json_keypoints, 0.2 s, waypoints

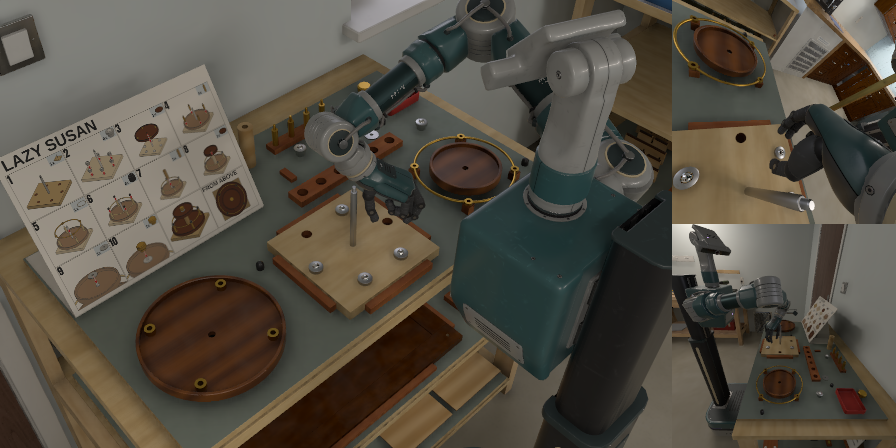R 379 -47 108, -3 0 -100, -61 -79 2, 42, tips 15 18 124, 24 75 126, 6 75 126, -10 41 66, -22 39 59. Base. Camera -296 688 1066, 53 -47 -70, -67 -74 0
{"arm": {"points": [382.8, -47.3, 228.4, 398.3, -22.9, 108.0, 360.6, -71.5, 109.0], "thumb": [15.1, 18.3, 124.5], "index": [23.9, 74.6, 125.6], "middle": [6.1, 75.1, 125.6], "ring": [-9.8, 40.8, 66.2], "little": [-21.9, 39.4, 59.1]}, "base": [0.0, 0.0, 0.000]}

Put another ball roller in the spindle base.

{"arm": {"points": [434.0, -55.8, 229.6, 446.8, -29.6, 109.3, 416.6, -82.9, 110.0], "thumb": [15.3, 18.3, 124.5], "index": [23.8, 74.2, 125.5], "middle": [6.0, 74.4, 125.6], "ring": [-9.8, 39.8, 65.9], "little": [-20.9, 39.4, 59.7]}}
